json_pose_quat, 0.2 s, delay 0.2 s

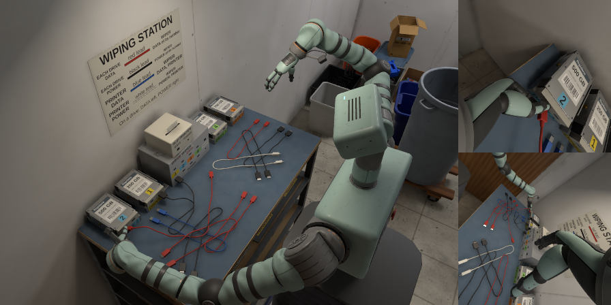R 420 -309 363, 16 -8 -98, 42 91 0, 81, tips 13 -10 103, 18 89 104, 3 90 105. L 640 318 40, 39 -88 -26, -42 -42 81, 0, tips 29 -33 105, 15 -39 104, 6 -37 53. Base. Camera -30 704 1132, 39 -58 -71, -84 -55 0
{"right": {"position": [0.420, -0.309, 0.363], "rotation": [0.086, 0.214, 0.973, -0.020], "gripper": 0.081, "thumb": [0.013, -0.010, 0.103], "index": [0.018, 0.089, 0.104], "middle": [0.003, 0.090, 0.105]}, "left": {"position": [0.640, 0.318, 0.040], "rotation": [0.535, 0.789, -0.066, 0.293], "gripper": 0.000, "thumb": [0.029, -0.033, 0.105], "index": [0.015, -0.039, 0.104], "middle": [0.006, -0.037, 0.053]}, "base": [0.000, 0.000, 0.000]}

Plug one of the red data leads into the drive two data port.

{"right": {"position": [0.420, -0.308, 0.364], "rotation": [0.087, 0.214, 0.973, -0.020]}, "left": {"position": [0.632, 0.320, 0.038], "rotation": [0.526, 0.775, -0.115, 0.330], "thumb": [0.015, -0.051, 0.099], "index": [0.017, -0.027, 0.099], "middle": [0.006, -0.036, 0.057]}}
